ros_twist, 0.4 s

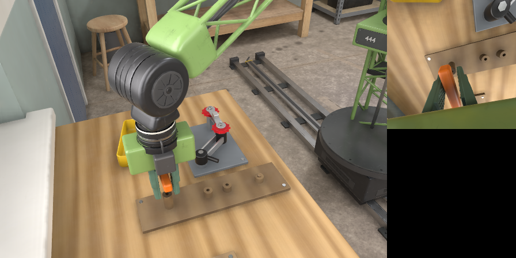R 1143 45 45, 0 0 -100, -92 38 0, 24. Camera 1354 425 517, -48 -64 -60, -77 64 -7

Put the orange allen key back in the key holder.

twist: {linear: {x: 0.000, y: 0.000, z: 0.065}, angular: {x: 0.00, y: 0.00, z: 0.00}}
gripper: {position: 0.024}
